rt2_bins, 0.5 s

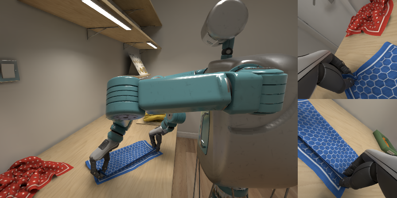R 349 -64 803, -2 2 -100, 85 -53 -3, 0, tips 15 39 126, 20 51 126, 3 49 126. L 532 159 802, -3 6 -100, -54 -84 -3, 0, tips 15 -42 123, 21 -55 125, 4 -52 124. Base. Camera 251 617 1220, 19 -96 -22, -98 -20 1

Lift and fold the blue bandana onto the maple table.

0 123 131 130 128 128 128 239 126 113 132 129 144 131 128 138 130 131 133 130 128 128 128 208 127 144 132 128 117 130 128 119 130 128 128 128
